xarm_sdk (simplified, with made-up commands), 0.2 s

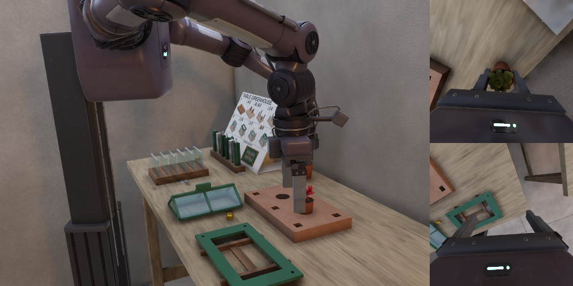R 408 -296 1082, 0 0 -100, 4 -100 0, 110. L 553 406 885, 0 0 -100, 59 81 0, 49. Base. Camera 308 -1023 1391, -6 96 -27, 100 4 -7
right.set_servo_cartesian([407.6, -296.1, 1081.5, -179.8, -0.3, 2.5])
right.set_gripper_position(850)
left.set_servo_cartesian([552.8, 405.8, 884.7, 179.9, -0.1, 143.8])
left.set_gripper_position(379)
base.move(0.0, 0.0, 0.0)

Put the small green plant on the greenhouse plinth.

right.set_servo_cartesian([407.6, -296.2, 1081.6, -179.8, -0.4, 2.5])
left.set_servo_cartesian([547.8, 394.9, 908.4, 180.0, -0.1, 143.8])
left.set_gripper_position(357)
base.move(0.1, -0.1, 0.0)
